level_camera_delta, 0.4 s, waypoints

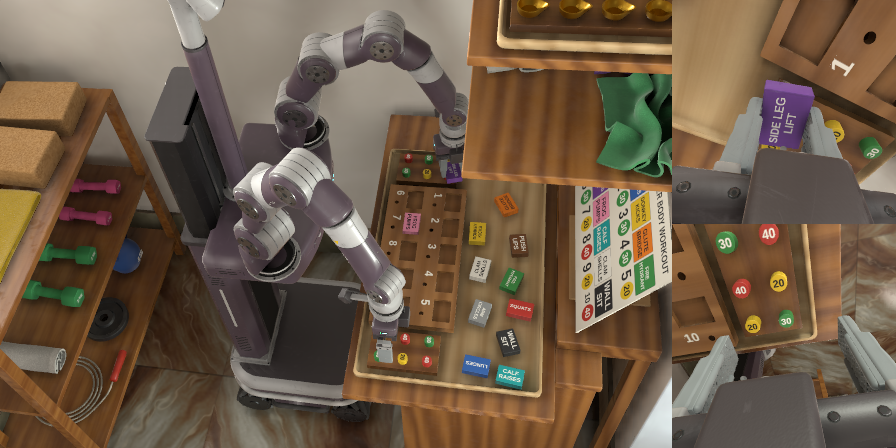R -40 1521 782, -1 100 1, -17 0 -99, 94. L 142 1594 1291, 0 100 0, -99 0 -11, 39. Base. Camera 2443, -8 81 58, 99 10 0

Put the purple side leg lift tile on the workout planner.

R500500499499500499500 L425501455500524501490 B500500500
